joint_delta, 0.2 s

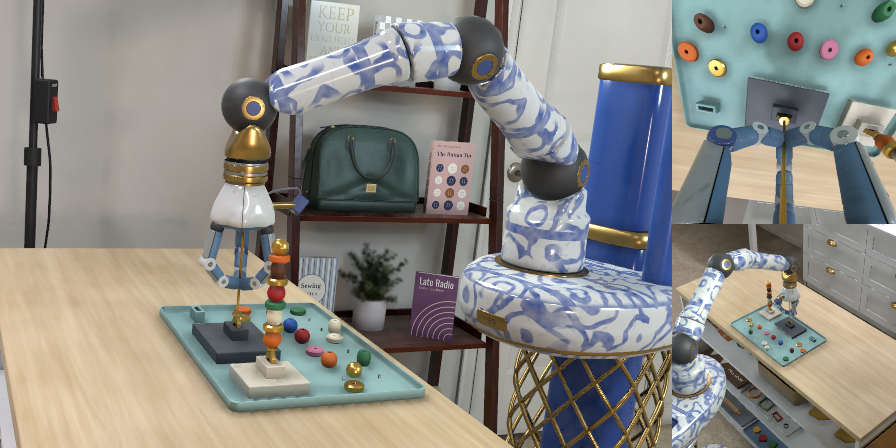R joints -10 54 -36 70 31 67 -81, 625 -94 89, -2 0 -100, 59 81 -2, 0, tips 0 -8 132, 7 4 132, -6 4 131. Torso joints 527. Camera 1315 866 406, -66 -73 -18, -75 65 9

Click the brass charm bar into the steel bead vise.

R500494499499497505501501t500503498i495497497m504498497
